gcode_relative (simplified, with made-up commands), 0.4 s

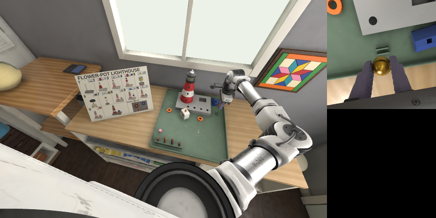R 843 -152 99, 1 -1 -100, 99 13 0, 27. Base. Camera 242 25 697, 60 20 -78, 32 -95 0

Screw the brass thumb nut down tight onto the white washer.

G91 G1 X14.4 Y52.8 Z74.4 A0.0 B0.2 C2.2 S0.2
